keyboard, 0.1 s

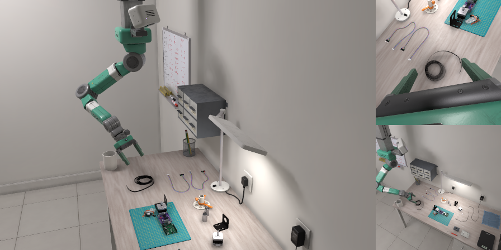R -290 859 1709, 56 76 -33, -51 0 -86, 110. Base. Camera 1008, 0 36 93, 100 0 0

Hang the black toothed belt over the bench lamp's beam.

> a3 f16
